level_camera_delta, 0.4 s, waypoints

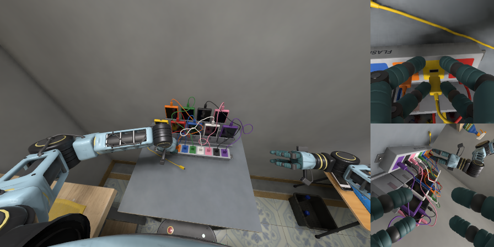R 353 475 236, -95 21 21, -29 -78 -55, 37, tips 19 -27 111, 19 27 111, -19 27 111, -19 -27 111. L -84 558 330, -2 94 33, -99 -7 14, 15, tips 19 16 131, 19 -15 131, -19 -9 132, -19 18 134. Base. Camera 623, 0 75 67, 100 0 0

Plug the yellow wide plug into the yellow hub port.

R500500500500500500499t500500500i500501500m500500500r500500500 L500509501500500500500m500517492r500485495
